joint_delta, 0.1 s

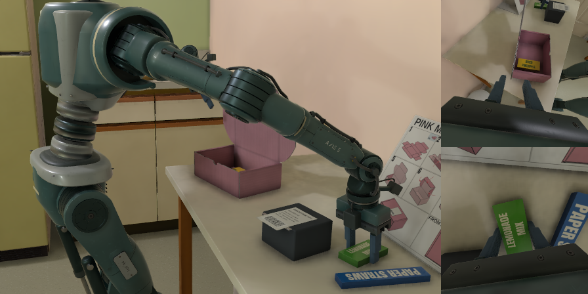R joints 56 72 -88 63 98 -51 -16, 423 -580 794, 14 2 -99, 8 -100 -1, 54. L joints 55 54 -57 95 106 -65 -62, 499 173 988, 11 -70 -70, -99 -5 -10, 36. Torso joints 443. Base. Camera -373 -1259 1320, 51 82 -28, 85 -53 1

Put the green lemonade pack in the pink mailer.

R527533513546479463522498 L500501500501500500500500 B500500500
